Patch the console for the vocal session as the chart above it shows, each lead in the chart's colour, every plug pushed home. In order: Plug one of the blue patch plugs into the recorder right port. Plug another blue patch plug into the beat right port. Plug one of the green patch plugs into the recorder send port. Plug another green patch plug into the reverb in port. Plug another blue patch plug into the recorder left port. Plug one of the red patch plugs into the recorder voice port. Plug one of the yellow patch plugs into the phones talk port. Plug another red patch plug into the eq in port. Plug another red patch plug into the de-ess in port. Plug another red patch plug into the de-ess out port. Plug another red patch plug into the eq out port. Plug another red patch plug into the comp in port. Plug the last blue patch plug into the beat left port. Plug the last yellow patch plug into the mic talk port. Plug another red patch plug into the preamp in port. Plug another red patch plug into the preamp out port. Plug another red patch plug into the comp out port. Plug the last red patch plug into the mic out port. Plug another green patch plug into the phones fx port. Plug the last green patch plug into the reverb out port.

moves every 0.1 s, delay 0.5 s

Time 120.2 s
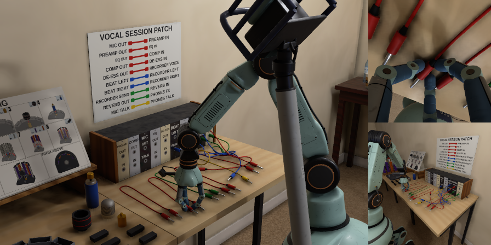C520 R501696575499600500566501575017t500483647i514509647m486508647e563572575

Rt500528481i475479476m517480482
hold
hold
R500499500m516479483
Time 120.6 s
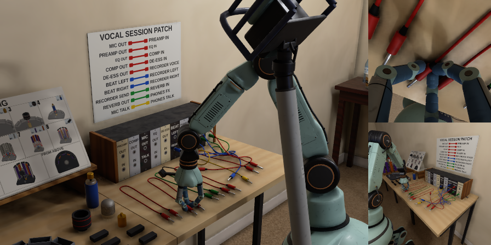C520 R501696575499600500566501575007t500485646i508508644m497507642e563572575

R500496500i476478477
R500491500t500527482i478479480m513480486
R500487501501498500500t500521487i485483487m506483492
R499483502500493500500t500522487i486483488m505483493
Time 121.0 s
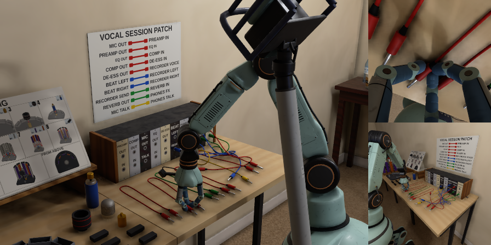C520 R501696575499600500566501575007t500485645i508507644m497507642e563572575

R498479503500486500500t501524485i486483487m504483493
R497474506500477500500
R496471510500468499500
R494472518500460499500t501528481i484481484m507482490
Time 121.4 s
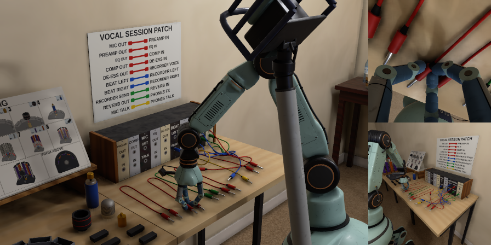C520 R501693575499600500566501575006t500485645i508507644m496507642e565571575

R492474525500454500500t501531478i481479481m510480487
R491478531500452500500t501533476i478478478m513478485
R491484536500451499500t501530479
R492490539500451499500t501529480m512478485
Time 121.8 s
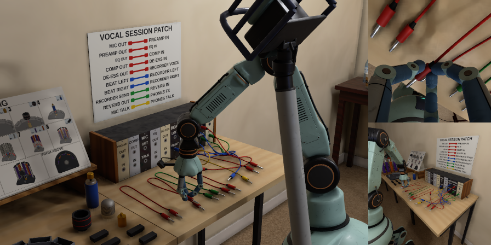C520 R500683577499600500543500590007t500484646i508507644m496506643e571568574

R492494540500451500500t501529480i479478478
R492498541501451500500
R492501541501451500500t501529480i480477479m511478486
R491503540500452500500
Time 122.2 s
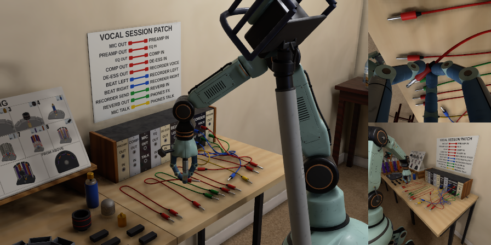C520 R497673589499600500476500597006t500485645i508507644m496506643e572568576

R491505540500452500500
R491508539501451500500t501530480i481478480m510478487
R490510539501450500500
R490511538500451500500
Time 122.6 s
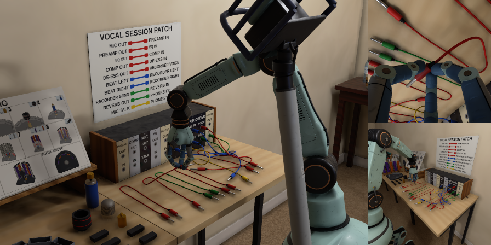C520 R493671606500600500417500556006t500484645i508506644m495506643e567571581

R489513535500453501500t501530479i482477480m509477487
R489514532501457501500
R489514527501463500500t501530479i483477481m508477487
R489514522501472500500
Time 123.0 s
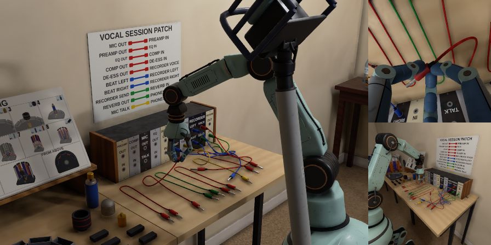C520 R489673624500600500401500486006t500484645i507506643m495506643e559577589

R490513518501481501500
R492511513500491501500t501531479i485477482
R493509509500497500500t501529481i488478485m506480490
R494507506t501524485i493483490m501484494
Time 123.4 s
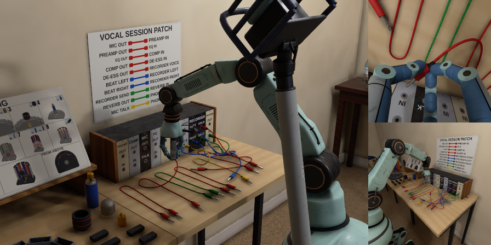C520 R485679639500600499431500428005t500484645i507505643m495505643e552585596

R496504503t501524486i493483491
R499501501501500501500t501526483
R500500500t501529481m502484494
hold
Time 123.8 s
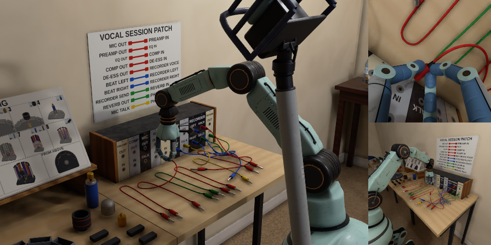C520 R481684646500600499450499413005t500484645i507505643m494505643e548591601

hold
R499500501t501524485i492482490m505482492
R497500502499501499500t501524484i492482489m506482490
R496501502
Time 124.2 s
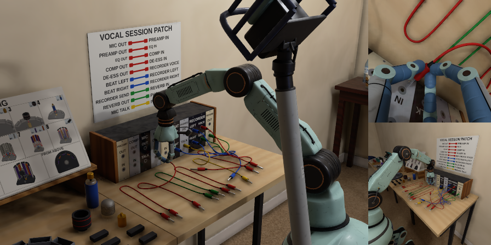C520 R480686647500600500451500413006t500484645i507505643m494505644e547592601

R495501503t501525483i491481488m508481489
R495501503t501525483i491480488m508480489
R496500504i490480487m509480488
R496500504t501525484m510479488
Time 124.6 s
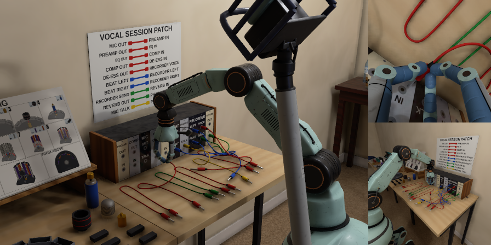C520 R479686647500600500451500413005t500487643i506506644m492506645e546593601

R496500504502500502500i489479486m510479487
R500500500500500500500t501527482i485477483m513477484
Rt501528480i484477480m514476482
Rt501527481i485477481
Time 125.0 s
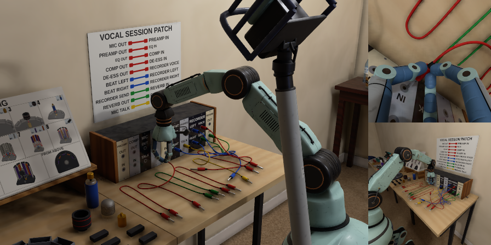C520 R477686649500600499450500413005t500487643i506506644m492506645e545596603

hold
hold
hold
R504500496
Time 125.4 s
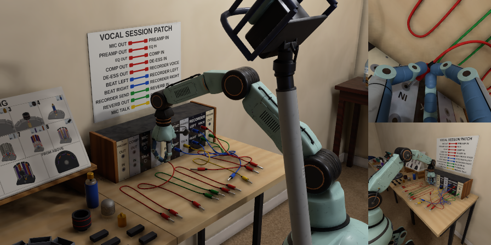C520 R477686649501600499450500413004t500487643i506506644m493506645e545596603

R508500492
R507500493t500526482i486476482m514475482
hold
R500500500
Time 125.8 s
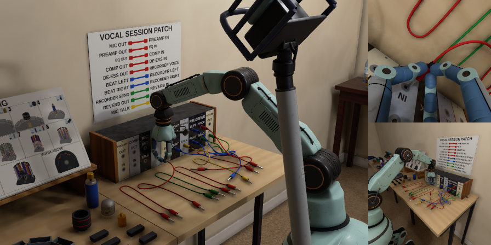C520 R477686649501600499450500413004t500488643i506506644m493506645e545596603

hold
hold
R499500501501502502500
R497500503503504503500
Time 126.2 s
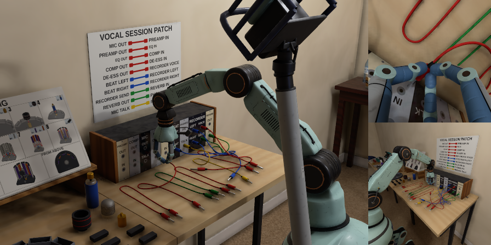C520 R479686647501600499450500413004t500487643i506506644m493506645e546593601

R496500504503504503500
R496500504503503503500
R496500504
R496500504t500526483i487476483m514475481
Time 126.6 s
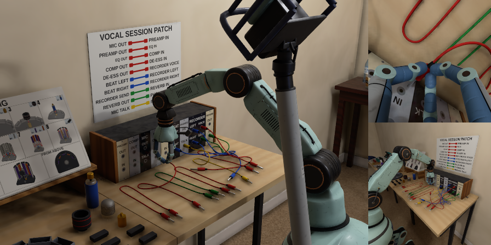C520 R479686647500600500449500414004t500487643i506506644m493506645e547593601

R496501504
R496500504502500503500
R497500503504500504500
hold
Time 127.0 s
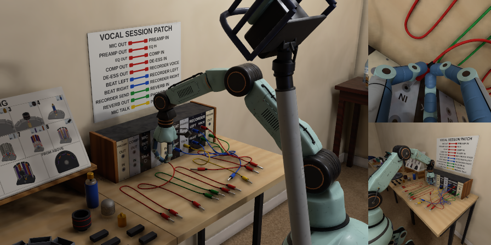C520 R477686649496600504445501416004t500487643i506506644m493506645e547592601

R499499500
Rm515475480
hold
R500500501501500502500
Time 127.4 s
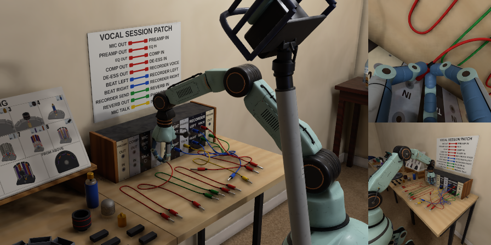C520 R476686651493600507445502417004t500487643i506505644m493506645e547592601

R499500502505500505500
R497499503508500508500
R495498504510500510500
R495499504509500510500t500519489i490483489m514484486
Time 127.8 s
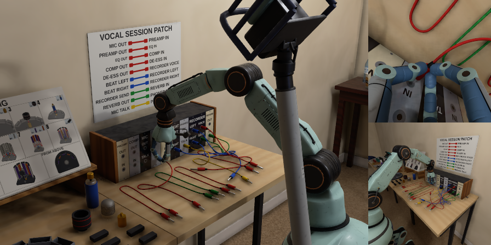C520 R475686651493599507445502417004t500487643i506505644m493506645e547592601

R497500503505500506500t500505498i496495497m502495498
Rt500498500i500502499m497502502
Ri499502499m495504503
hold
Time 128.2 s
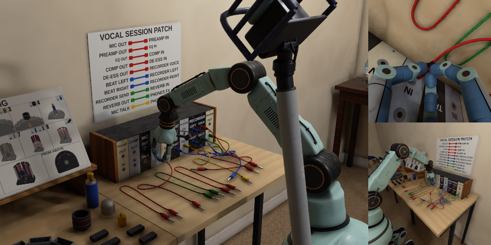C520 R475686652483597517444504417003t500488643i507504644m494505643e551587598

Rm497502501
R500502501501499501500t500499501
R501503500504496502500t500499501i498499499
R503504499507494504500
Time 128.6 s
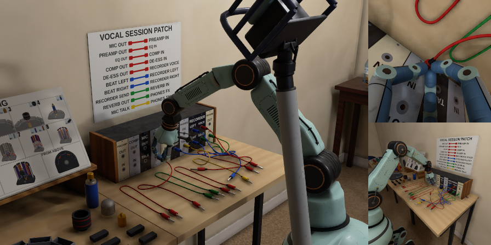C520 R474685652478595521444505417006t500487643i510506645m494505643e552585597

R503505499509496507500t500499500i498498499
R503505499509499508500t500499500i499497499
R501504499506500506500
R500502500502500502500i501496500
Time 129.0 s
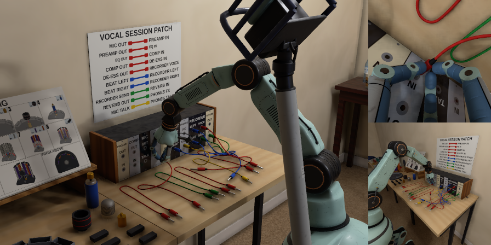C520 R474686652476594523446506416009t500486643i509508645m491507644e553585596

Ri501496500
Rt500494503i507499503m499498502
Ri507500503
Rm500498502
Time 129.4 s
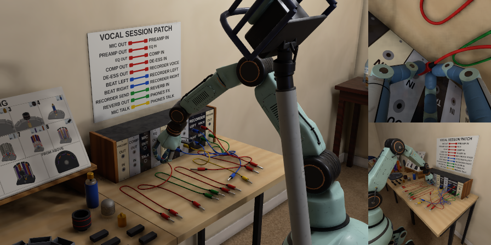C520 R475686652466588533448511415009t500484644i507508643m491507644e556581594

Rm503498501
Rt500507497i492495495m508495495
Rt500519491i478487485m521487484
Rt500527484i468481473m531482470
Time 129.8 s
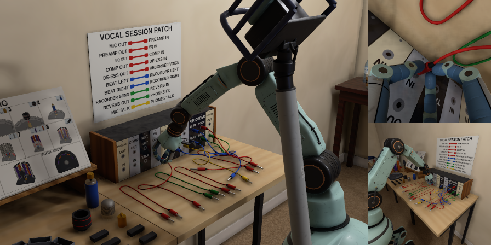C520 R474687652466588533448511415015t500480646i511508646m490506646e556581594

Rt500524486i473484478m525483476
Rt500524485i473483477
Rt500523487i475484480m521483480
R499500501t500517491i481487486m515486487
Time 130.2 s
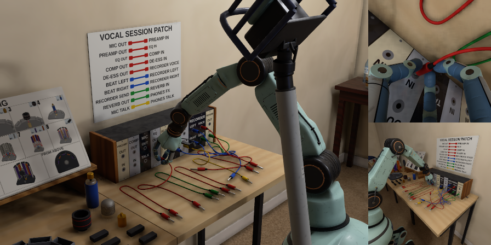C520 R474687652466588533448511415008t500482645i509506644m494505645e556581594

R498500502
R496500504t500520489i477485482m518484483
R494500507t500523487i474483478m521482480
R492500509t500525484i472482474m523480476
R489500511m523480477
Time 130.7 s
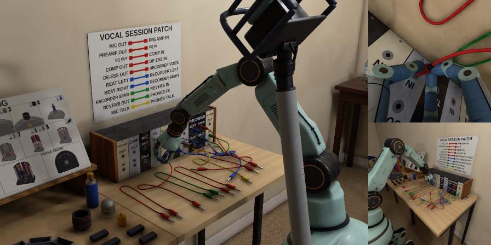C520 R474687652466588533448511415006t500483644i508506644m497505643e556581594

R488500512t500524485i471482474m525482474
Rt500524486
R495500506
hold
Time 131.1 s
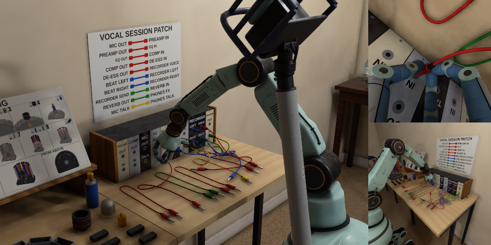C520 R474687653467589532448511415006t500483644i509506644m497505643e555582594

hold
R498500502
R500500500t500518490i477485482m519485482
R501500500t500507497i491495495m507495495
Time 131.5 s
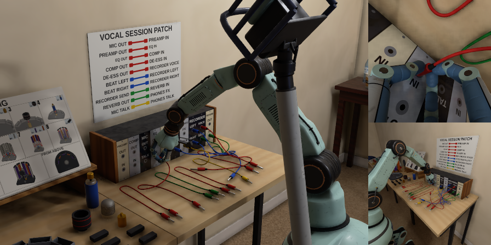C520 R472687655467589532448511415006t500484644i509507644m498506643e554584595

Rt500499500i501501500m500501500
hold
hold
R500501501m501499499
hold
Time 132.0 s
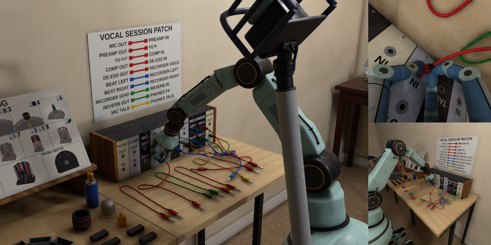C520 R472687654466588533448511415006t500483644i509507644m497506643e554583595

Rt500501499
R500499500499500499500i499498500m502498499
R501496499497500497500
R503492498494500494500t500502499i498497499
R505488496492501492500m502497499
R508486493490504492500t500503500m501499499
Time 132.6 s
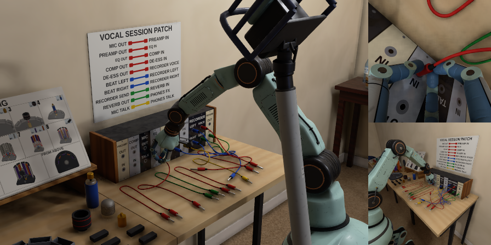C520 R472687654466588533448511415011t500482644i510509644m496508643e554583595

R511484491489509493500t500501502i503501501m492503502
R516482488487519494500t500498503i505503502m489504503
R520482484486528494500i505503502m489504503
R524484481486536494500t500497502i504502502m493502502
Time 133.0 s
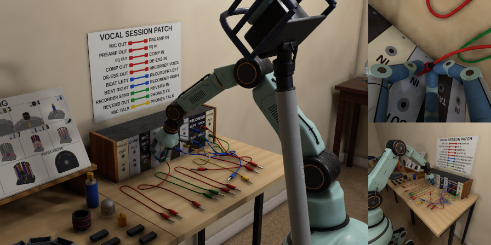C520 R473684654472592527448509415009t500483643i510508645m496506643e554584595

R526486479487543494500t500498501i503501501m496501501
R529489477490546494500
R531492476493547495500
R532497476496546497500
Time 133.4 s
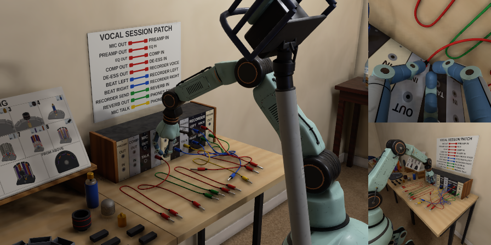C520 R479678649485598514432500427015t500483645i513508646m489508645e556582595

R532500476498547499500
R532502475499547500500
R531504475500546500500
R531508476500546499500
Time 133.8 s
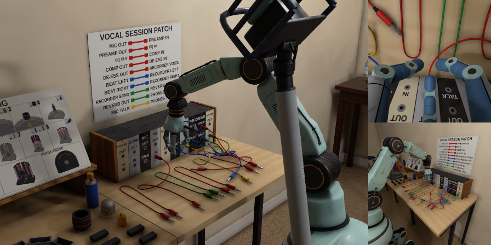C520 R491672639498600503402498481022t500481647i517510647m484510646e561577591

R530511477499546499500
R528514478499546500500
R528517478500547500500
R525518480500547500500
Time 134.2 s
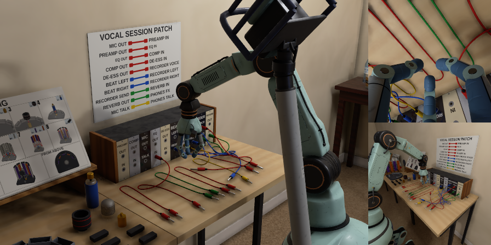C520 R505672628499600500413499550022t500481647i517510647m484510646e572570584

R521519483500545500500
R517518485500542500500
R513517488500537500500
R510515491500529500500
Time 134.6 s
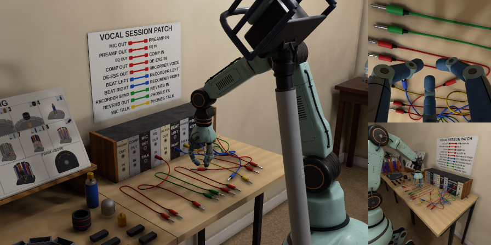C520 R518678618500600500466500594022t500481647i517510647m484510646e580566578

R507512493499520499500
R504508496499510500500
R503505497500504500500
hold
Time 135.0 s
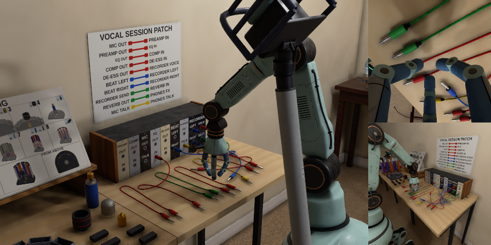C520 R527686611499600500530500595022t500481647i517510647m484510646e583565577

hold
hold
R507504500500499500500
R513508499
